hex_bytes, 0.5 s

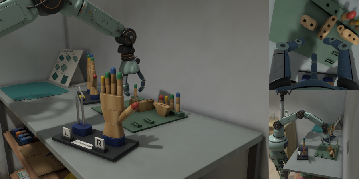R -21 256 1103, 8 99 15, 54 9 -83, 58, tips 0 -37 146, 32 19 146, -32 18 146. Base. Camera 372, -1 22 97, 100 3 0

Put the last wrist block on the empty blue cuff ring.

97C51A9E76EC84C7F3979800800800800800800800800800800800800
